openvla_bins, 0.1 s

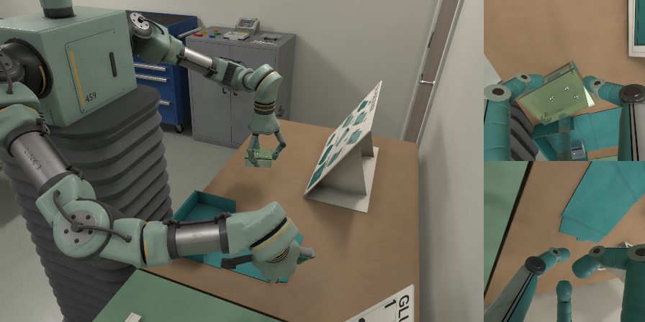R 81 225 763, 17 49 85, 32 -85 42, 10, tips 0 0 146, 17 9 108, -17 10 109. L 64 -19 1118, 0 85 53, 99 9 -14, 59, tips 0 35 145, 33 -19 146, -34 -20 146. Base. Camera 688, 1 -85 -53

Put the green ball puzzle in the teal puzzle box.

128 128 128 128 128 128 19 128 128 128 128 128 128 128 128 128 118 135 115 128 133 130 80 128 128 128 128 128 128 128 128 128 128 128 128
